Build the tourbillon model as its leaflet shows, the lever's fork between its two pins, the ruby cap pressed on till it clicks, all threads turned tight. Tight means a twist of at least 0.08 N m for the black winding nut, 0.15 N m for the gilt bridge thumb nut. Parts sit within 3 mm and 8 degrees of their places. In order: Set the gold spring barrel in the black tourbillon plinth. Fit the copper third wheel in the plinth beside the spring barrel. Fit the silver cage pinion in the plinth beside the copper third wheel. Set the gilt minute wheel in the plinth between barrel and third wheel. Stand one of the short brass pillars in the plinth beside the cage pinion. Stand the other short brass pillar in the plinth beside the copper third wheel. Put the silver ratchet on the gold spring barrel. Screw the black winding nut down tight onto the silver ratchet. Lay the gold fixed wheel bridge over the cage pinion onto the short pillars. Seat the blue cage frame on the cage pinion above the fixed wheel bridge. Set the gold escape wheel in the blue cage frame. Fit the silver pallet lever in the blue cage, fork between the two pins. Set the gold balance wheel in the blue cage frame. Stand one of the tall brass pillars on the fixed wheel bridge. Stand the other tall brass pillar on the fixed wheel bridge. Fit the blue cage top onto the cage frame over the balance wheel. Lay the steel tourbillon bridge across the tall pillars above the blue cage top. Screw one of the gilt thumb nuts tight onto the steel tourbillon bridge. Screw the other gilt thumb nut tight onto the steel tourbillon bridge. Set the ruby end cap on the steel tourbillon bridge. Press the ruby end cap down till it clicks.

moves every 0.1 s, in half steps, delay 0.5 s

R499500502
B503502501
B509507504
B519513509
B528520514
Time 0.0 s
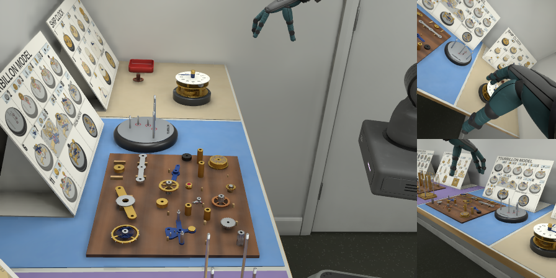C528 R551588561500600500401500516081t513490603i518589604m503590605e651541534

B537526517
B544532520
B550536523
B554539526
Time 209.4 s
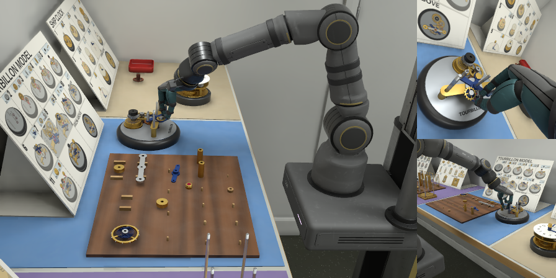C528 R482640540492600497438498579001t513528604i514547606m505537557e578569516

R496418473500492500500t500501500m500499503
R493418443500484500500i499502500m500499503
R487438401500472500500m500500502
R485464371498464499500m500500502
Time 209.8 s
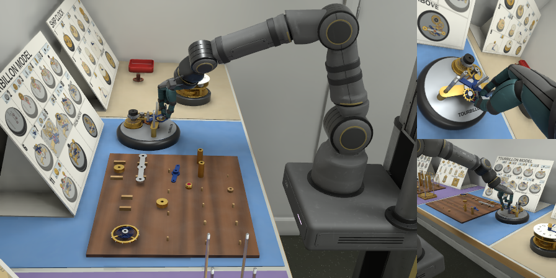C528 R482638540492600497438498579004t513526604i514549606m505537557e578568516

R482486347498456499500
R481496340498454499500m500501502
R483500336498454499500
R482500333498454499500t499500500
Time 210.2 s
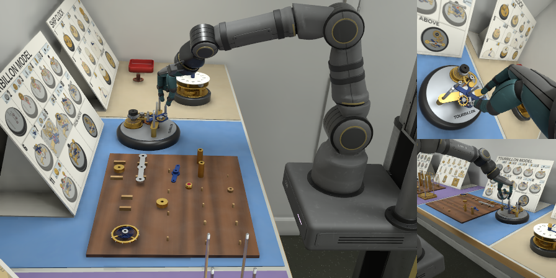C528 R481626535492600497435497576007t513525604i513553606m505536560e582567515

R482500333498454499500
R482500333498454499500
R483500336498454499500
R483500336498454499500
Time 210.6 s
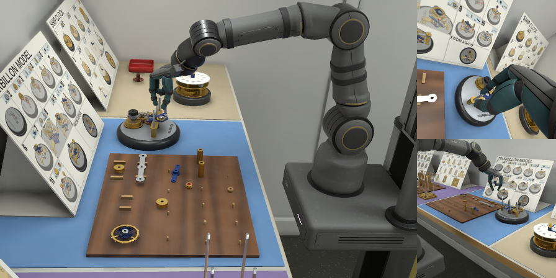C528 R479623512494600495419498559007t513526604i513553606m506536562e581568513

R484500334498454499500
R482502333498452499500
R481508335497452501500
R482520338497454501500
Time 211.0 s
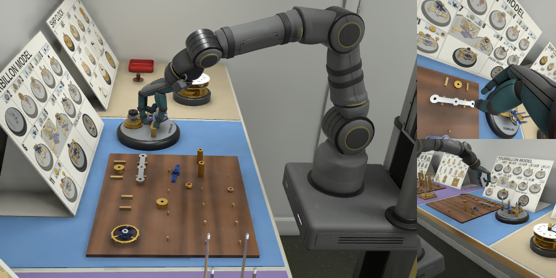C528 R476623486496600493407499538007t513526604i513553606m506537563e576570509

R484546350497454501500
R485570367498456499500
R488588400498460499500
R492592433498466499500
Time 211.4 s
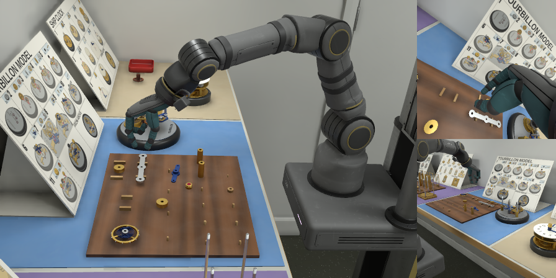C528 R474623460499600492401500514007t512526604i513553606m506537563e567575503

R495582466499474502500
R497562487499482502500
R499538497
hold
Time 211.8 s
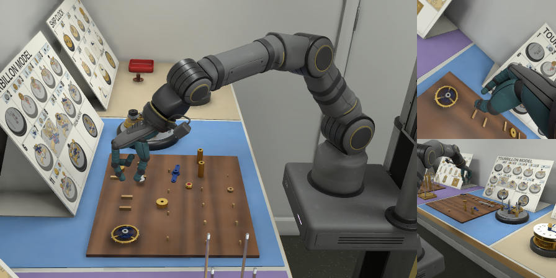C528 R472630437501600492401500489007t512526604i513553606m506537563e557583495

hold
R499502502
hold
hold
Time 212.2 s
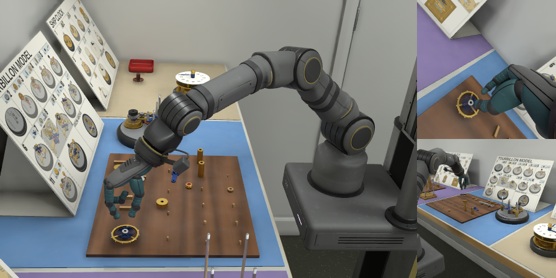C528 R471642430502600492403500475007t512526604i513553606m506537563e554587494

hold
hold
R501498503
hold
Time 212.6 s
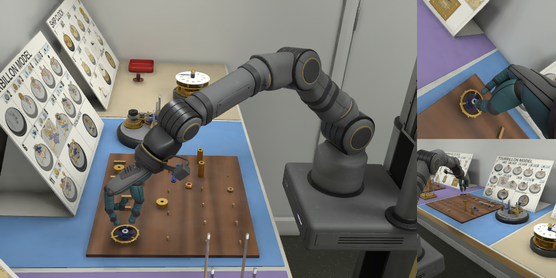C528 R471644430502600492403500474007t512526604i513553606m506537563e554587494

hold
hold
Rt500495500i500505499
Rt500490500i500510499
Rt500485500i500515500
Rt500482500i500518500
Rt500484500i500515500
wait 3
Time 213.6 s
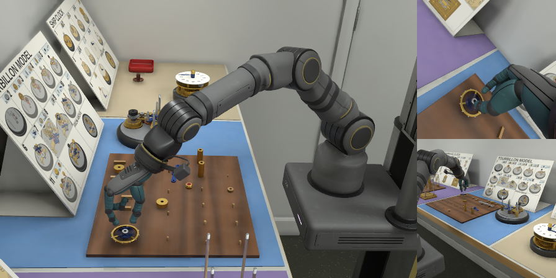C528 R471644430502600492403500474013t512522604i513557605m506537563e554587494

R499504502
R501514503
R501528503
R503538504
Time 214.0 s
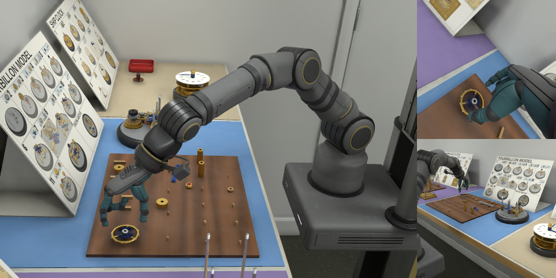C528 R471644430502600492403500474042t512502605i513576605m506537563e554587494

R501538503
R501530503
R499518502
hold
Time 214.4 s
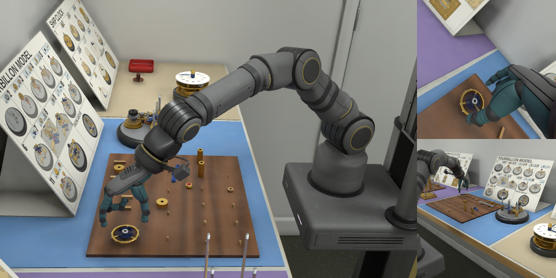C528 R471645430502600492403500474043t512501605i513577605m506537563e554587494

R499502502
hold
hold
Rt500504500i500494500
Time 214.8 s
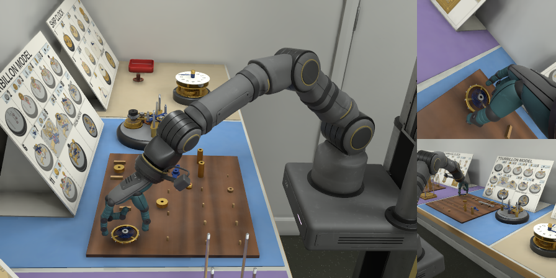C528 R471650430502600492403500474043t512501605i513577605m506537563e554587493

hold
Rt500504500i500494500
Rt500504500i500494500
Ri500495500
Rt500503500i500495500
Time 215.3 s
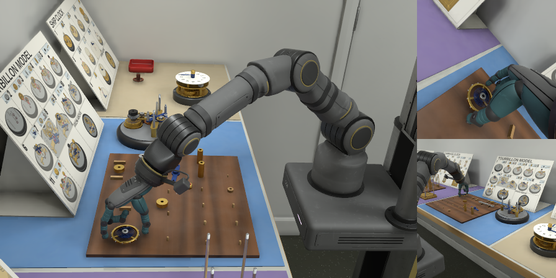C528 R471651430502600492403500474042t512502605i513576605m506537563e553588493

Rt501500500i500498500
Rt501505500i501495500m500500498
Rt501507500i501494500m500500497
Rt500508500i501493500
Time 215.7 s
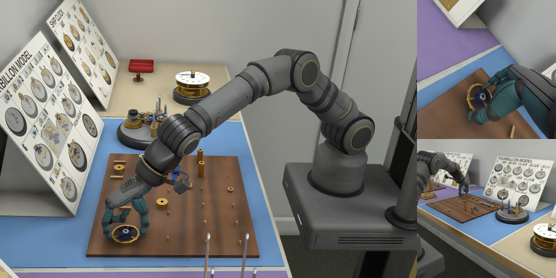C528 R471651430502600492403500474034t512506605i513568605m506537563e553588493

Ri500493499m500500497
Rm500500497
hold
Rm500500497
hold
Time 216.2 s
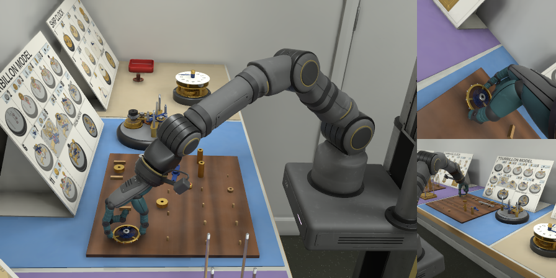C528 R471651430502600492403500474033t513507605i513567606m506537560e553588493

hold
R501486503m500500498
R501470503
R500440504
R500416513500498500500
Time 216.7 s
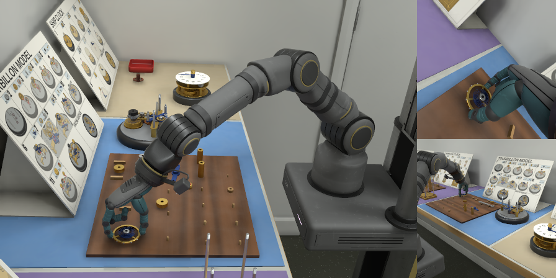C528 R471651430502600492403500474032t513507605i513567605m506537556e553588493

R501392538
R501378568
R504392606498496499500
R507414636
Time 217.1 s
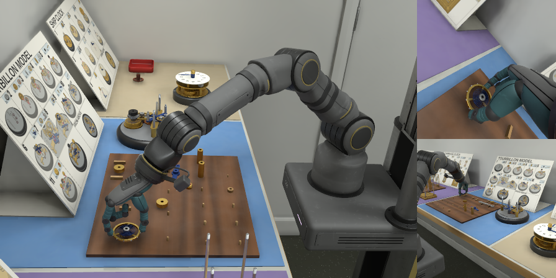C528 R471648431502600492403500474032t513507605i513567605m506537554e554587494

R508446659
R509470671501496498500
R508486677
R507496679501496498500
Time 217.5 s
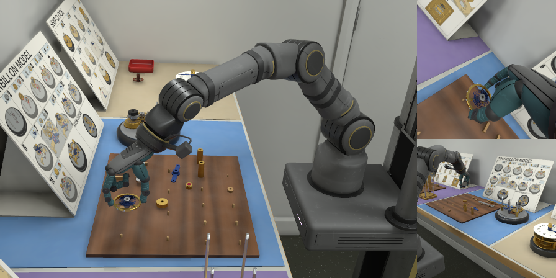C528 R471631439502600492404500473032t513507605i513567605m506537554e558581499

R507498679
R507500679
R508500677500498500500
R508500677500496500500
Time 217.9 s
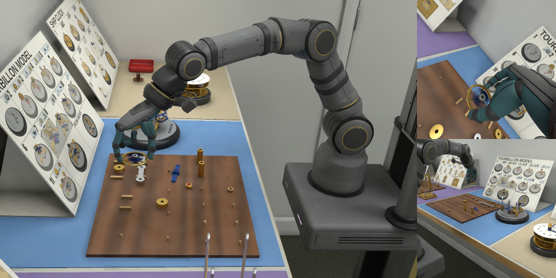C528 R472624464502600491404500471032t513507605i513567605m506537554e566574512

R507500679
R506498676500496500500t499508500
R506498672
R507500661e491514554
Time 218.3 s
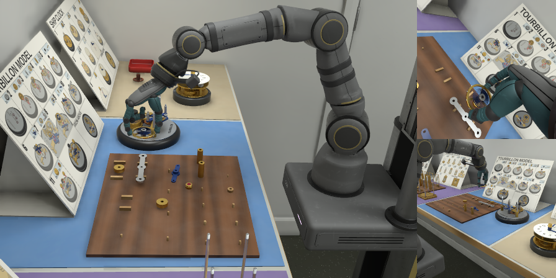C528 R473624491503600491405500470032t513507605i513567605m506537554e573570519

R508504639501498498500
R505508613
R504514576502498501500
R501516546
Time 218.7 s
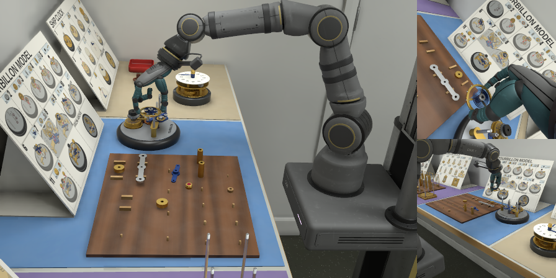C528 R474624518503600491405500468032t512507605i513567605m506537554e574571526

R501514521
hold
hold
hold
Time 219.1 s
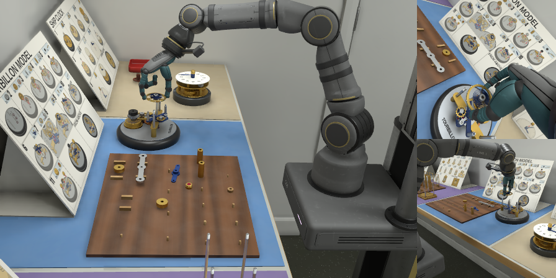C528 R475625536503600491405500467032t512507605i513567605m506537554e573573532

hold
hold
hold
hold
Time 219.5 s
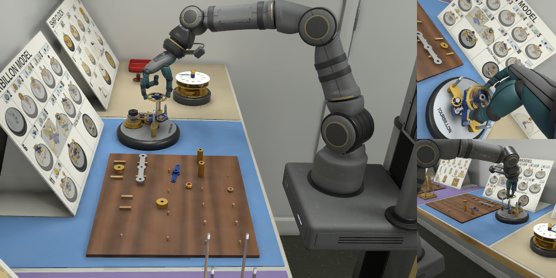C528 R475627540503600492406500467032t512507605i513567605m506537554e572573534

R498500499
hold
Rt502507500
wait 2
R500500500499500497500
R501500498501500494500
R501502498
R500504500501500494500t500507500
R500506500
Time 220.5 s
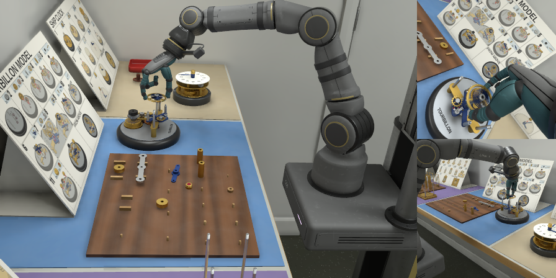C528 R475627540503600492406500467032t513507605i513567605m506537554e572573534

R500508500
R498508499
R500508500
R500508500
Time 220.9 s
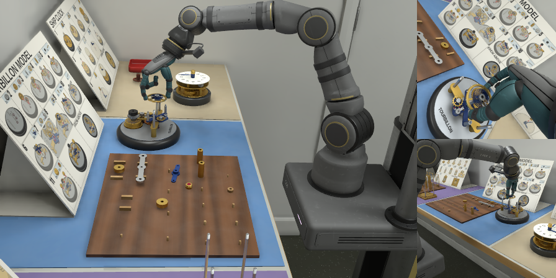C528 R475627540505600492406502467032t513507605i513567605m506537554e571574534

hold
Rt499508499
hold
hold
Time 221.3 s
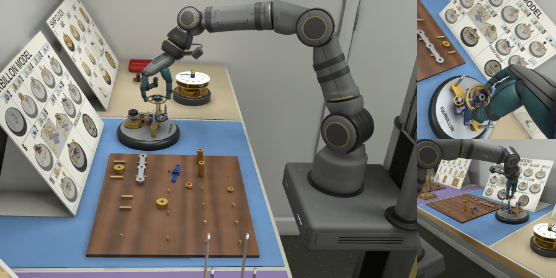C528 R475628540506599492406503467032t513507605i513567605m506537554e571574534

hold
R500510500
R500520500
R500536500
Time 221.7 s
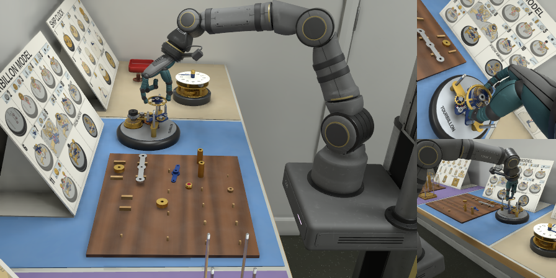C528 R475629540506599492406503467032t513507605i513567605m506537554e571574534

R499544502
R500542500
R497532501
R500518500
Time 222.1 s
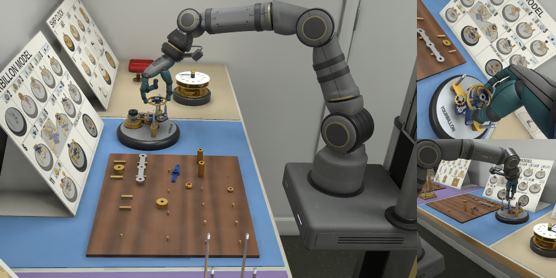C528 R475630540506599492406503467032t512507604i513567605m506537554e571574534

hold
R500504500t502507500
hold
hold
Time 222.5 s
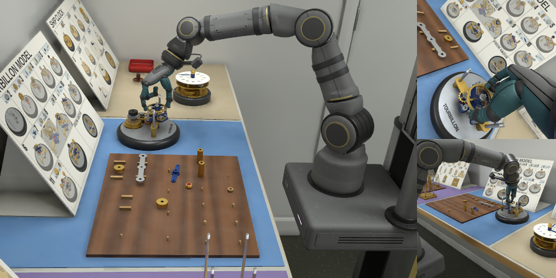C528 R475636540506599492406503467032t511507604i513567605m506537554e570575535

hold
R500498500t500506500i501495500
Rt500502500i500498500
Rt500499500i500501500
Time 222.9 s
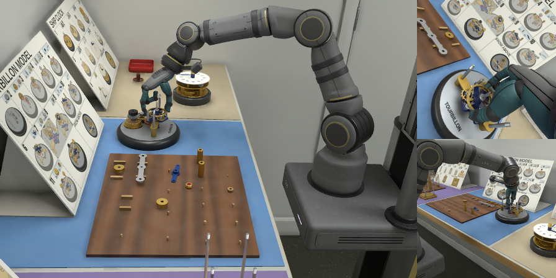C528 R475638540506599492406503467032t512507604i513567605m506537554e570575535

R498496499i500501500
R500488500t500498500i500502500
R498476499t500497500i500502500
R501456494499496502500t500495500i500507500m500500501
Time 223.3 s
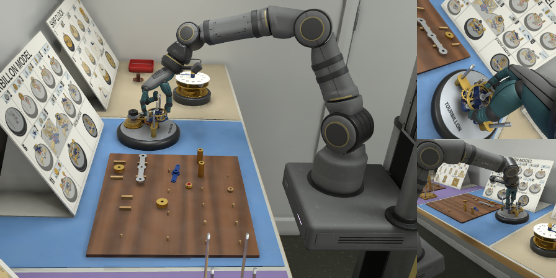C528 R475638540506599492406503467033t512507604i513567605m506537554e570575535

R504440479499492502500t500498500m500499504
R526446444499482502500m500499506
R550464407499474502500m500500505
R575484379499468502500m500500504
R592496368499468502500
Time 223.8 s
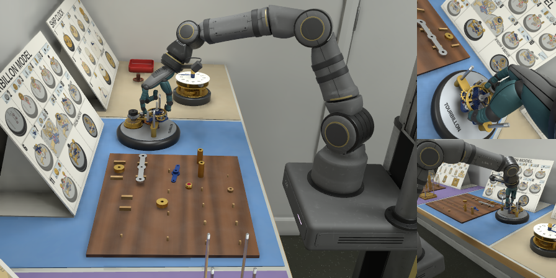C528 R475636540506599492406503467037t512504604i513570605m506537554e570575535

R607506370499470502500
R615518381499472502500m500500501
R607534404499476502500
R590546429499480502500
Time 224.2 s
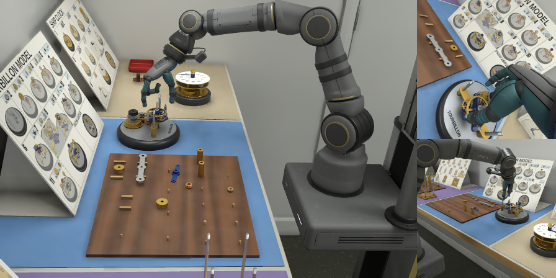C528 R479628531506600492409502458041t512503604i513575605m506536560e576571529

R560550457498486499500
R534546477498490499500
R516534490
R505518498
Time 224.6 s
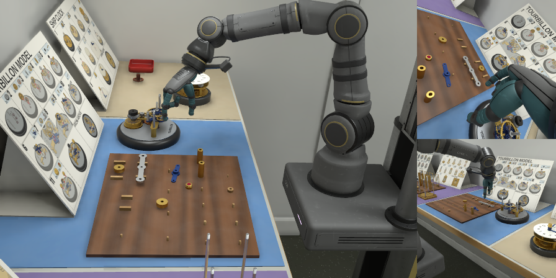C528 R496629511505600493417501444041t512503604i513575605m506536562e590566516

hold
hold
hold
hold
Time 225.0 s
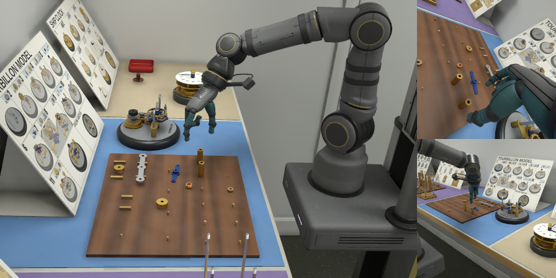C528 R505637504505600493422500438041t512503604i513575605m506536562e594566511

hold
hold
R497500501
hold
hold
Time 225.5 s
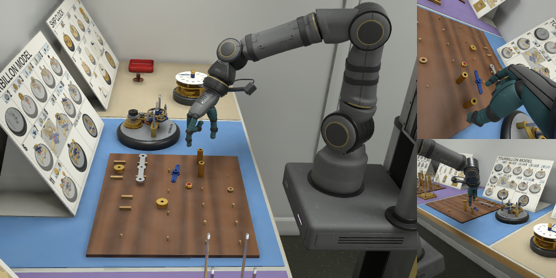C528 R506638504505600493422500437041t512503604i513575605m506536562e594566511

R499500502
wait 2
R499512502t500505500i500494500
R499524502
R500538500
R500542500t500504500i500495500
R500536500t500504500i500495500
R499526502t500504500i500495500
Rt500504500i500495500
Rt500504500i500495500
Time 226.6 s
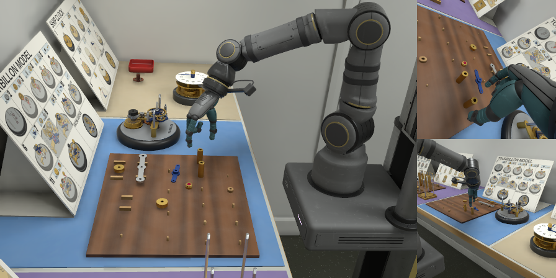C528 R506640504506600493422500437034t512506604i513570605m506536562e593566513

Rt500504500i500495500
Rt500504500i500495500
Rt500504500i500495500
R498500499t500504500i500495500
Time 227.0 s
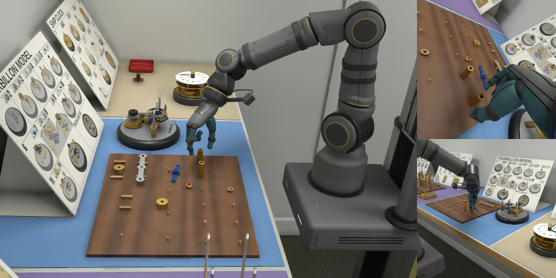C528 R506645504505600493422500437028t512510604i513565605m506536562e592566514

Rt500504500i500495500
Rt500504500i500495500
Rt500504500i500495500
Rt500504500i500495500
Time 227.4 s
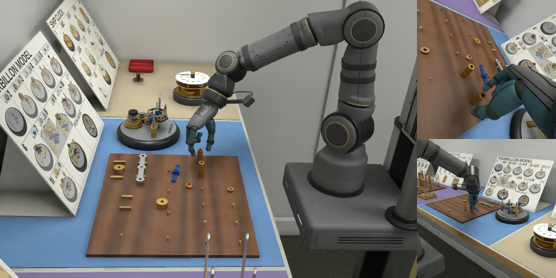C528 R506646504505600493422500437020t512515604i513559605m506536562e591566514

Rt500505500i501495500
Rt500505500i501494500
Rt500505500i501494500
Rt500503500i500500499
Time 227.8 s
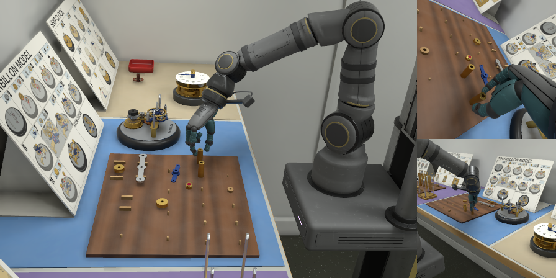C528 R506646504505600493422500437013t513520604i513553605m506536562e591566514

Rt501504499i501494498
Rt500507498i501491497m500500498
Rm500500497
Rt500507498i501491497
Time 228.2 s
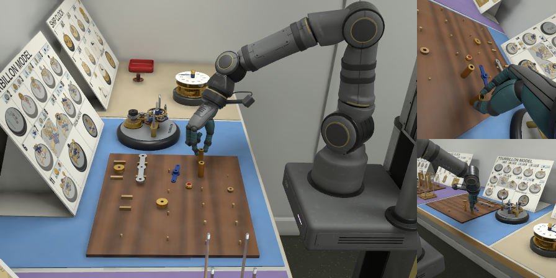C528 R506646504505600493422500437006t513524605i513548606m506536562e591566514

Rt501507498m500500497
Rm500500497
R501498503
R501488503m500500497
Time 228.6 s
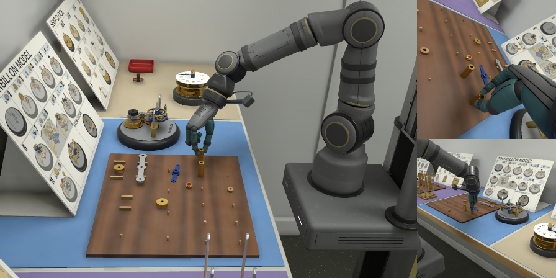C528 R506646504505600493422500437004t513525605i513548606m506536562e591566514

R499476502
R496452503500506500500
R491432504500514500500
R471412512500526500500m500501499
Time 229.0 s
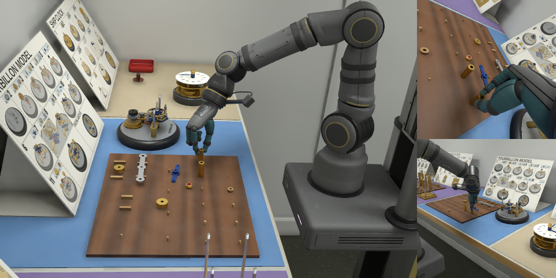C528 R506646504505600493422500437004t513525604i513547606m506536557e591566514

R449402521500536500500
R422404534500542500500
R402416547500544500500
R389434558500546500500
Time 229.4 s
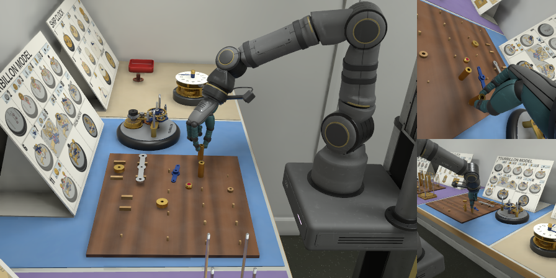C528 R505640504505600493421500439004t513525604i513547606m506536555e593566512

R384450569500548500500
R391466577499552502500
R406478582499556502500
R435494575501554503500
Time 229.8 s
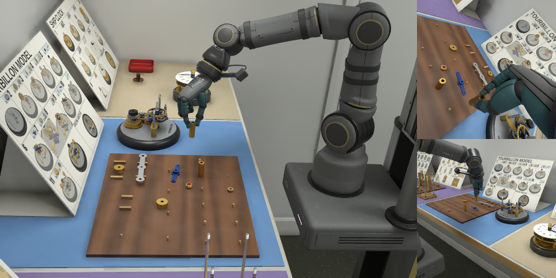C528 R498627507504600492412500453005t513525604i513547606m506537554e594566512

R463504564501548503500
R485512542502534501500
R496516525
R499514511500510500500
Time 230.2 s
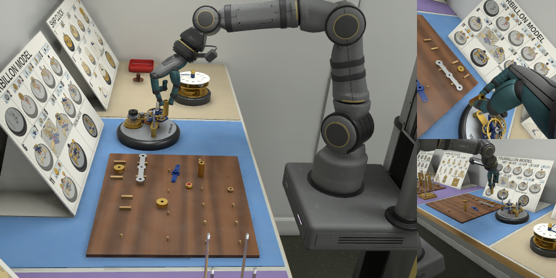C528 R481620517503600491403501477005t513525604i513547606m506537554e583568521

hold
hold
hold
hold
